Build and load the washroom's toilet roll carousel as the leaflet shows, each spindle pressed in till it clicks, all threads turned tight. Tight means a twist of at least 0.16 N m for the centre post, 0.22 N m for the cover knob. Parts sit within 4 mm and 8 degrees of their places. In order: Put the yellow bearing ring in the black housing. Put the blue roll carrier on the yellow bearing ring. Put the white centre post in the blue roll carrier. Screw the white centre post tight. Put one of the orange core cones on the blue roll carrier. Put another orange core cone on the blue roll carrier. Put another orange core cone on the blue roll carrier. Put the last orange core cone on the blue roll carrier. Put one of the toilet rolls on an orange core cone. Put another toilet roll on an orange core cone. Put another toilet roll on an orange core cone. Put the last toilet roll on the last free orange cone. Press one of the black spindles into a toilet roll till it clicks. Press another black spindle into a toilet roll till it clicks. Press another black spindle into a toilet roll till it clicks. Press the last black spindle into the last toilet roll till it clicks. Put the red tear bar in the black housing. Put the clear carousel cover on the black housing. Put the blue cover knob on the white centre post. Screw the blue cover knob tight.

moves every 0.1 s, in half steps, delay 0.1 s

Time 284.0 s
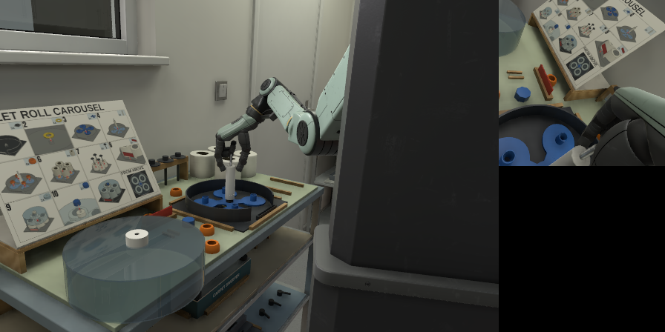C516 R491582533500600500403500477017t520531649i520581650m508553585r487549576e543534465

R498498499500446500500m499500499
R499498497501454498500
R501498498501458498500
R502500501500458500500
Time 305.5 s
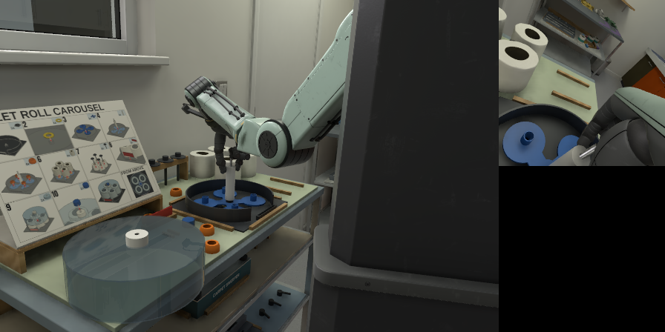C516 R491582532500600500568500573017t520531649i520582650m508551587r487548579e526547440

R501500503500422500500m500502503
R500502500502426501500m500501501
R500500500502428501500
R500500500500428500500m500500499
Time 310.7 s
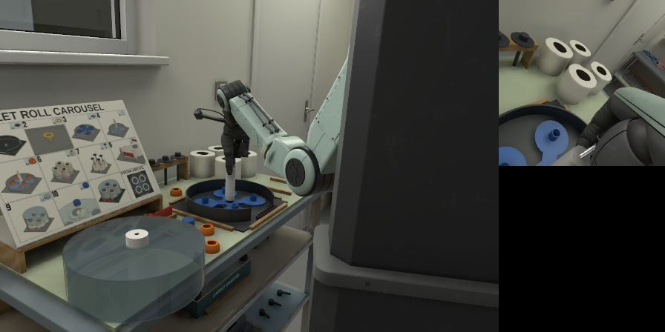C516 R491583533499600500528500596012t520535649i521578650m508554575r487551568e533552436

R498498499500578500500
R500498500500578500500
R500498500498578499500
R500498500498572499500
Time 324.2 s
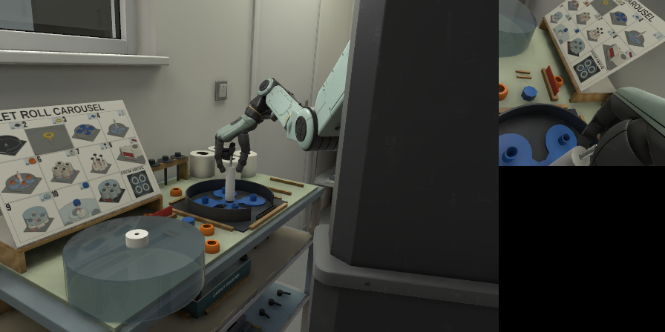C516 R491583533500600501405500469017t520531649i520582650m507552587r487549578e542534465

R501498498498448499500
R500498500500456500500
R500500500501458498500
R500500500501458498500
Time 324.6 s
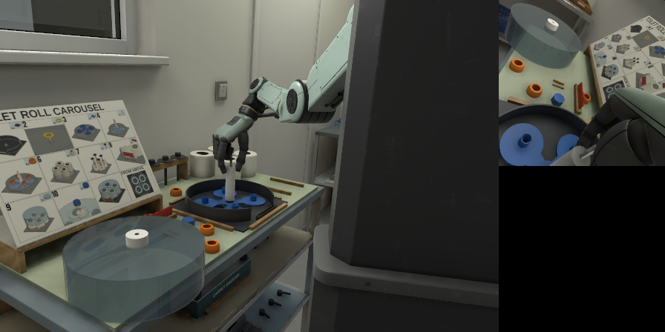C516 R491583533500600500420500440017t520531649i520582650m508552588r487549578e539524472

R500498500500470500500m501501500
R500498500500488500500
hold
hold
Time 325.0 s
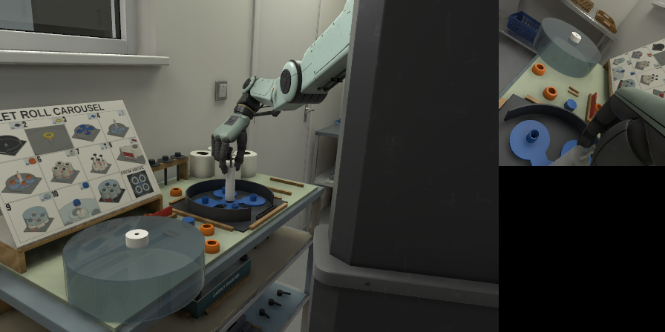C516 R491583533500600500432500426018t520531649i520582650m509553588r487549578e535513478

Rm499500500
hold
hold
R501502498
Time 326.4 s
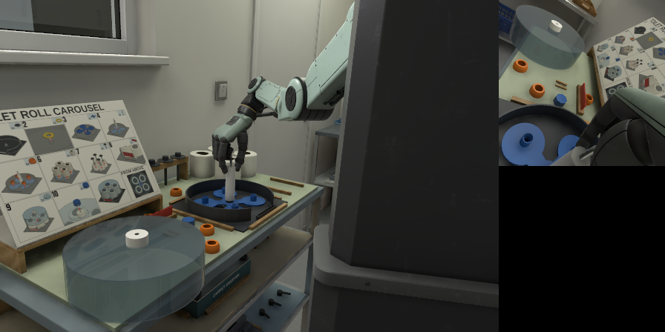C516 R491583533501600500415501447012t518534649i520578650m508553588r487549578e540528470

R500500500499556502500t503520494i503481494m500500496r500500496
R500498500500564500500m500500496r500500497
R501498498502570501500m500500496r500500497
R501498498502574501500t504519495m500500496r500501497
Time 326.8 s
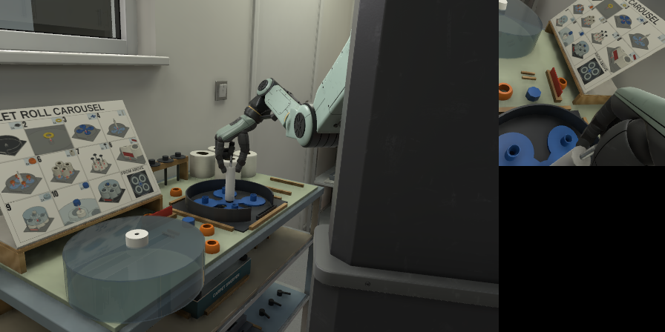C516 R491583533500600500400500490012t519534649i521577650m508553584r487549574e545541457

R501498498500576500500
R501498498500576500500m500500496r500501497
R501500498502574501500
R499500497503572499500m500500497r500501497
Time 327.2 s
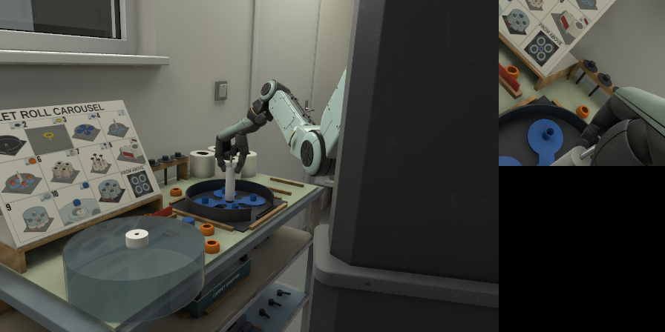C516 R491583533500600499412500547012t519534649i521577650m508553579r487550570e546551443

R499498497501570498500m500501497
R500498500501568498500
R500498500501568498500
R499498497501568498500
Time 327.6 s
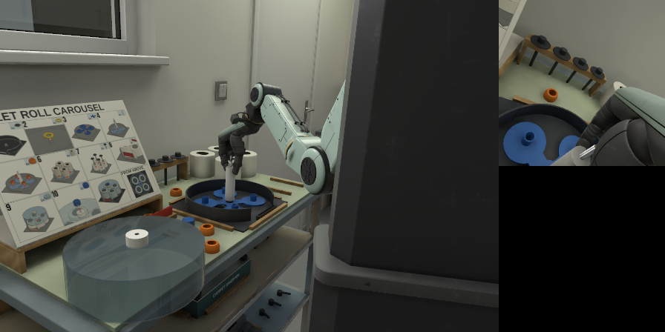C516 R491583533500600500449500586012t519535649i521577650m508554576r487551568e544555435

R498498499501568498500
R498498499501568498500r500501500
R498498499501570498500
R498498499501572498500
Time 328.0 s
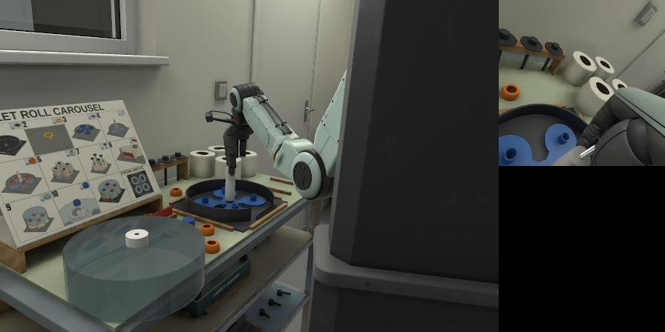C516 R491583533499600500499500600012t519535649i521577650m508554576r487551568e538554433

R498498499499572497500
R500498500498574499500
R500498500498578499500
R498498499499580497500
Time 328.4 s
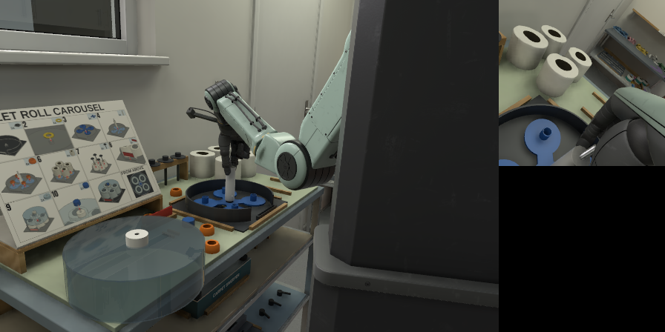C516 R491583533499600501553500585012t519535649i521577650m508554576r487552568e528548439

R498498499499578497500
R500498500498574499500
R500498500498548499500
hold
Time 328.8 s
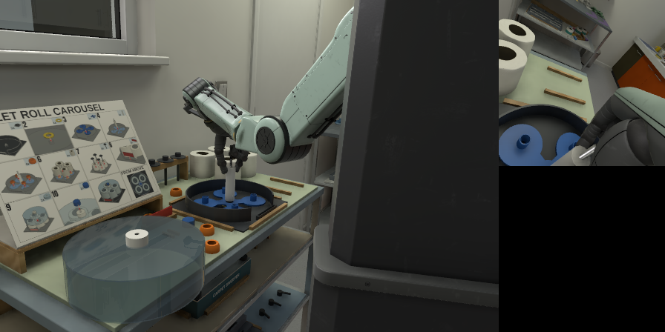C516 R491583533499600501590500543012t519535649i521577650m508554576r487552568e519537449

R500496500498504499500
hold
hold
Rt506519495i503482495
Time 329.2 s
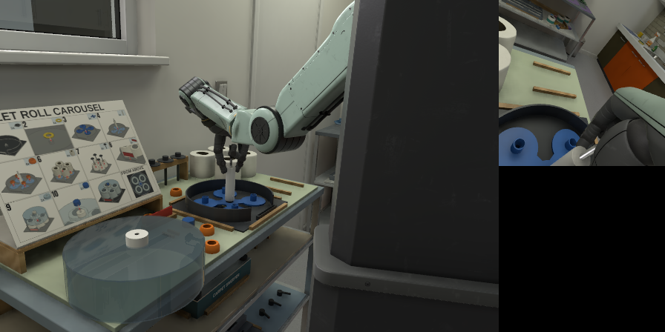C516 R491583533500600501592500540012t518535649i521577650m508554576r487552568e518536449

hold
hold
R500496500
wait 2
R500496500500500500500t503511497i501490497
Rt500501500i500499500
Rt500499500i500501500
hold
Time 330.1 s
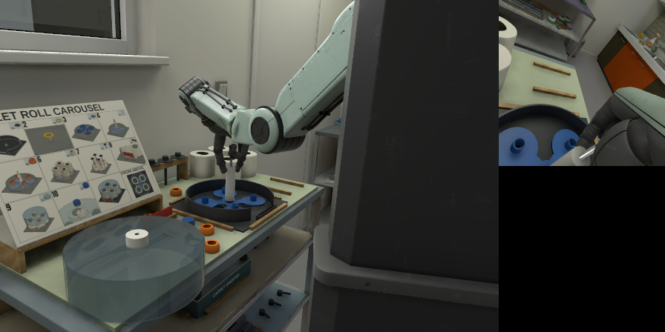C516 R491583533500600500592500540015t519533649i521579651m508554576r487552568e518536449

Rt501500500i500500499
Rt500499500i500501500
Rt500496500i499504500
hold
Ri500502500m500499503r500499503
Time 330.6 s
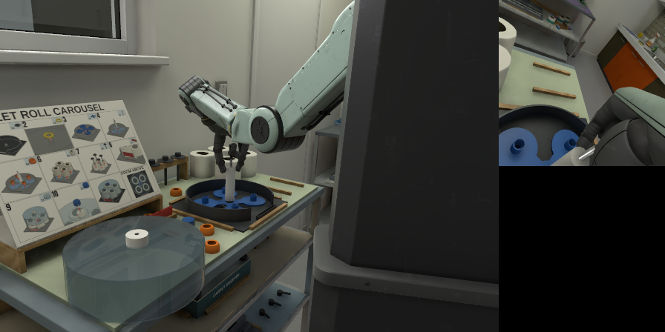C516 R491583533500600500592500540020t519530649i520583650m508554576r487552568e518536449

Rt501500500m500499507r500499506
R500500500500484500500t501501500i500499500m500500507r500499506
R500500500500454500500m500500507r500499506
R501500498500432500500t500501500m500500504r500498505
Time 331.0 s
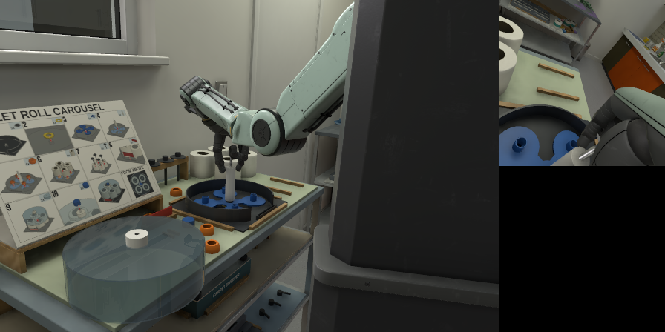C516 R491582533500600500584500554019t519530649i520583651m508553582r487550575e520540446

R503502499500424500500m500500504
R502502501500422500500m500500505r500499502
R501500503500422500500m500500506
R500500500500426500500m500500505
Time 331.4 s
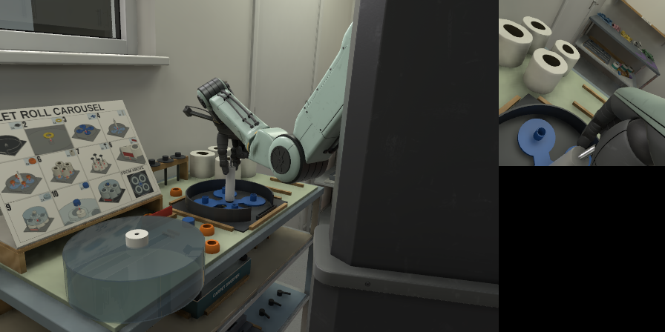C516 R491583533500600500539500592019t519530649i520582651m508553589r487548578e531551437

R501500498502428501500m500500503
R500500500502428501500
R500500500499430502500
R500500500499430502500m499500500
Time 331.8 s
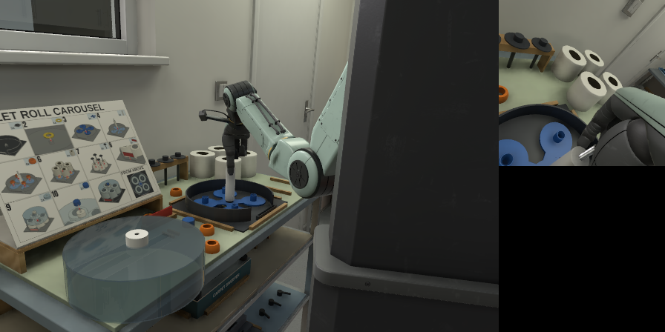C516 R491582533500600500485500599018t519530649i520582651m508553591r487548578e540555433

R500502500500432500500
R500502500500432500500m500499499
R500500500499432502500m500499498
R500500500499432502500
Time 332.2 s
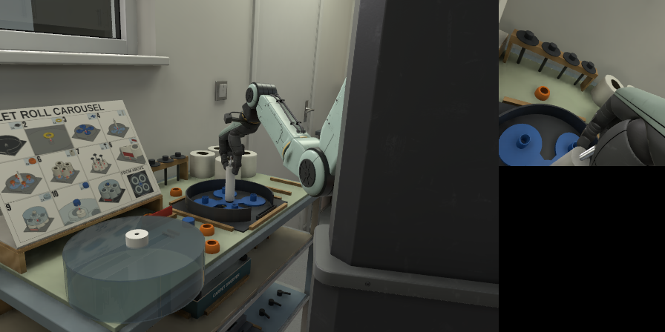C516 R491583533500600500436500577018t519530649i520582650m508552591r487548578e545554437

R500500500500432500500m500500498
R500500500500430500500m500500498
R500498500500426500500m500501498
R500498500500424500500
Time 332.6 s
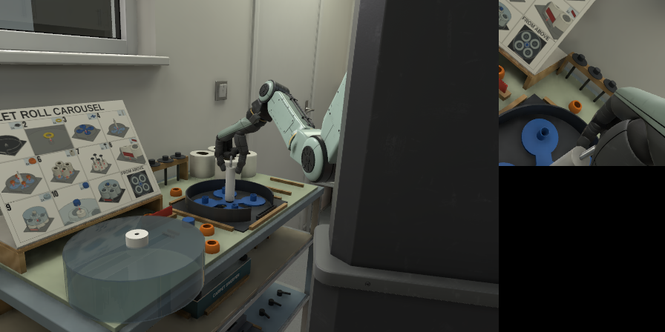C516 R491583533500600501405500532018t519530649i520582650m508552588r487548578e546548448

R500498500498424499500
R500498500498426499500
R500498500500428500500
R501500498500434500500
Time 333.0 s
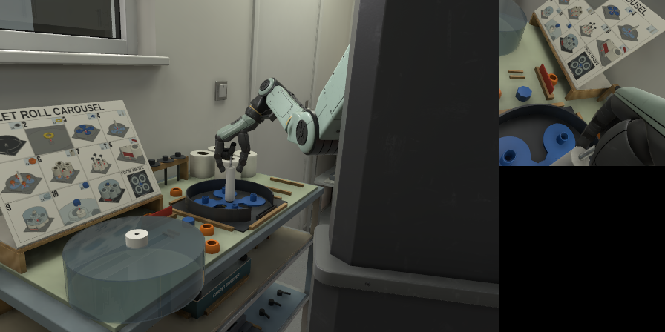C516 R491583533500600500403500475018t519530649i520582650m508553588r487548578e543536463

R501500498500442500500
R500498500500446500500
R500498500500456500500m501500501
R501498498500478500500
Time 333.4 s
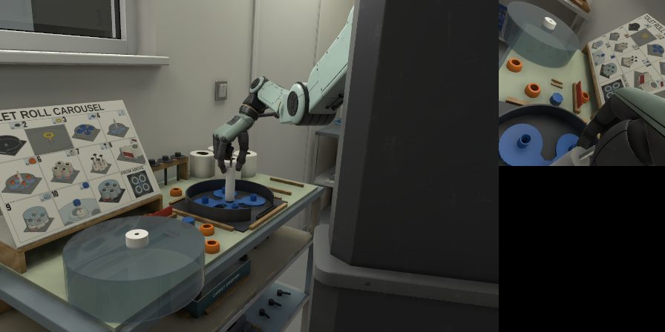C516 R491583533500600500421500439018t519530649i520582650m508553588r487548578e538522474

R501498498500494500500
R501500498
hold
Rt500504500i500496500m499500501r500500501
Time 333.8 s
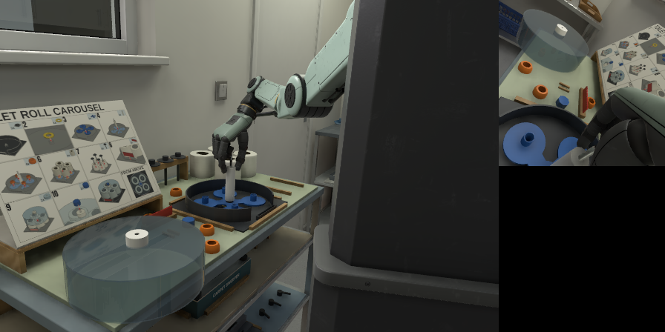C516 R491583533500600500423500436018t519530649i520582650m509553588r487548578e537521474

R500504500501502498500t500506500i500493500
Rt500506500r500500501
Rt500504499i500495499
R500502500500510500500t502519494i503481494m500500498r500500498
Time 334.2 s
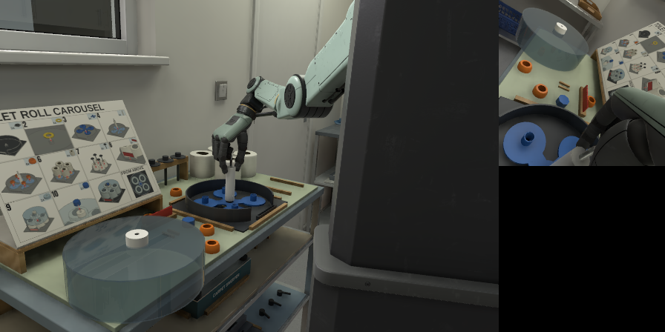C516 R491583533500600501422501437013t519533649i520578651m508553589r487548579e537521474

R500502500500532500500t503530489i505471488m500500496r500500496
R501500498500548500500t504531489i506470488
R500500500502554501500t505534487i506467486m500500496r500500496
R502500501502560501500t508538485i505465484m500500496r500500497
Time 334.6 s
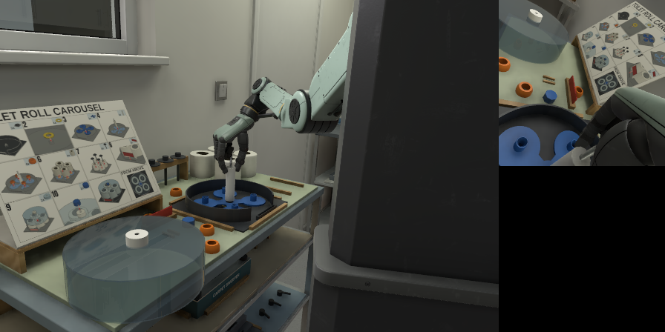C516 R491583533501600500407501464011t517535648i526576650m508553585r487548575e541532466

R502500497500568500500t508539483i502463482m500500496r500500497
R500500500502574501500t512539484m500500496r500501497
R502500501502566501500r500501497
R502498501503550502500t515539484i505465484m501500496r500501497
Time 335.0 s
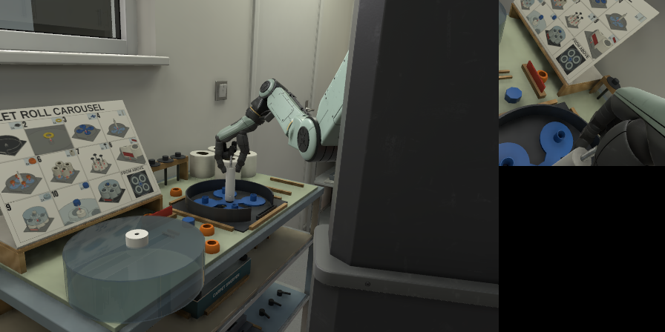C516 R491583532501600499401501514011t512535648i523575650m508554582r487549571e545544453

R502498501504534500500
R501500498500494500500t518540484m500500497r500501498
Rm500500497
R502500501
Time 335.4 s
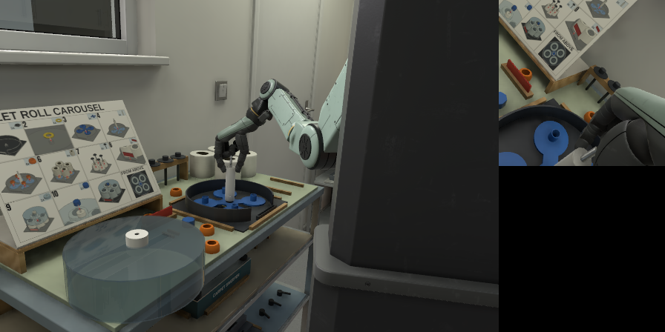C516 R491583532501600497402501519011t511535648i522575650m508554578r487550568e545545453

Rt519540483m500500498r499502499
hold
R502500501500504500500
R502500501500518500500t521540483
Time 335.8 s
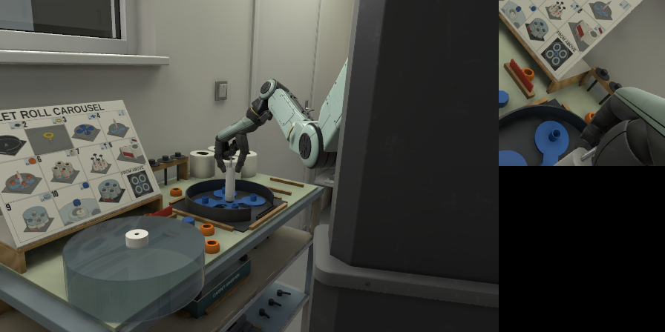C516 R491583532501600498402501520011t512535648i522575650m508554576r486552567e545545452

R502500501503532499500
R503500499503524499500
Rt524540483
R502500501
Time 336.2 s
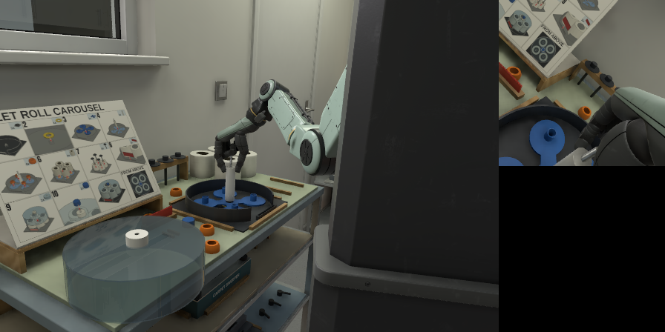C516 R491583532501600498406501533010t509536647i523575650m508555575r486552567e546548449

Rt526541482
Rt520532489i503474490
Rt507511498i500491497
Rt500499500i499500500
Ri499500500
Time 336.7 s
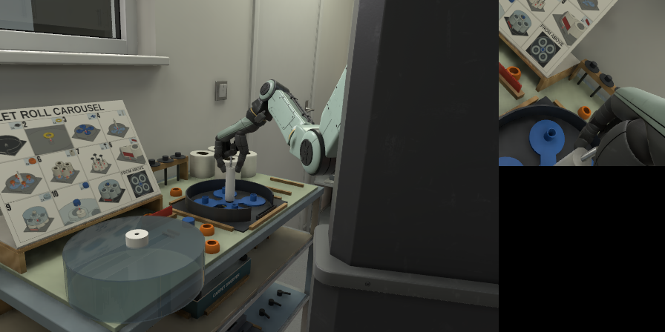C516 R491583532501600498406501533012t509535648i523576650m508554576r486552567e546548449

Rt501499500i499500500
Rt501499500
R500500500500502500500t501497500i500501500
Rt504492500i499506499m500499503r500498503
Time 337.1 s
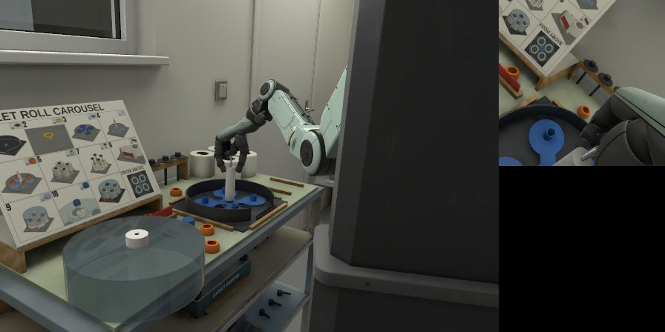C516 R491583532501600498406501534015t509533648i522578650m508554576r486552567e546548448

Rt507494501i498508499m500498508r501497507
Rt507497501m500499509r501497508
Rt505501501i498502501r501498508
R499502497t503502500i499498500m500500506
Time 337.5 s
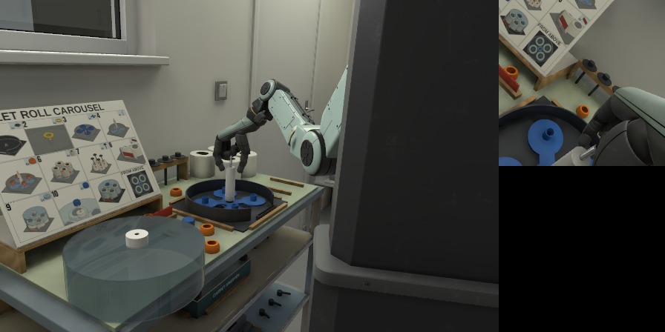C516 R491583533500600498406501535023t517527649i520586650m508553584r487548576e546548449

Rt502501500i500498500m500501507r500500503
Ri500498500m500501508
Rt501500500m500501509r500500501
R498496499t501497500i500502500
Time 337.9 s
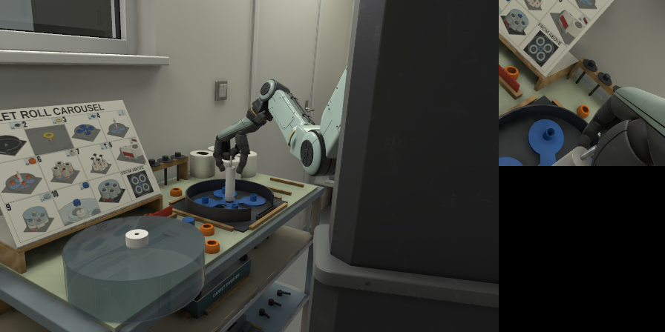C516 R491583532501600498406501535022t519528649i520584650m508553591r487548579e546548448

R500476500t501496500i500503500
R497454498500504500500m500500502
R484450488500514500500m500499500
R471458478500526500500m500499498
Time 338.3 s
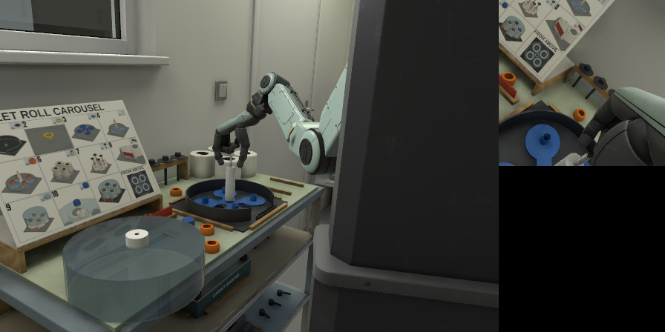C516 R489575531500600498408501539026t520525649i520587650m508553596r487548579e544548449

R464482474501534498500m500499497
R461504472501536498500m500499497
R460516474500536500500m500499497
R461518475502536501500
